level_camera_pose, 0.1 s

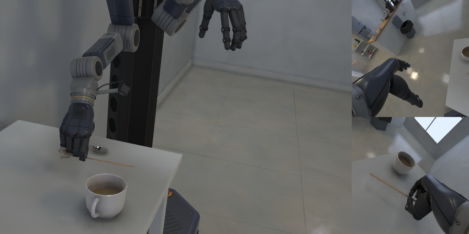R -174 534 949, 1 100 -7, 5 -7 -100, 0, tips 18 36 106, 19 52 108, 7 44 69, -10 41 61, -22 40 55. L 125 216 1064, 0 100 0, -53 0 85, 96, tips 15 12 123, 21 -106 124, 4 -106 125, -13 -107 122, -28 -104 102. Camera 1292, 4 38 92, 99 -11 0
R456634487501600493505493400000t500500500i500500500m500500500r500500500l500500500 L531554516500600500447500585096t500500500i500500500m500500500r500500500l500500500

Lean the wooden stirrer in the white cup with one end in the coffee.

R456631486498600494506494400000t500502499i500499499m500500499
